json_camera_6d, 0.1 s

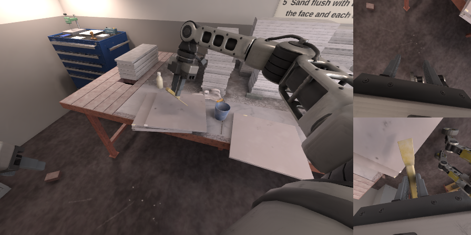R -4 -105 548, -26 82 50, 66 53 -53, 19. L -379 127 335, -7 46 89, 98 -14 15, 55. Base. Head -27 43. Camera 1322, 0 -73 -68
{"right": {"position": [-0.004, -0.105, 0.548], "rotation": [0.708, -0.192, 0.680, 0.657, 0.534, -0.532], "gripper": 0.019}, "left": {"position": [-0.379, 0.127, 0.335], "rotation": [-0.198, -0.878, 0.436, 0.977, -0.144, 0.155], "gripper": 0.055}, "base": [0.000, 0.000, 0.000], "head": [-0.473, 0.753]}

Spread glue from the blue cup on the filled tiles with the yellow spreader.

{"right": {"position": [0.044, -0.125, 0.565], "rotation": [0.819, -0.003, 0.574, 0.445, 0.634, -0.632], "gripper": 0.000}, "left": {"position": [-0.378, 0.127, 0.335], "rotation": [-0.198, -0.878, 0.436, 0.977, -0.143, 0.156], "gripper": 0.055}, "base": [0.000, 0.000, 0.000], "head": [-0.473, 0.753]}
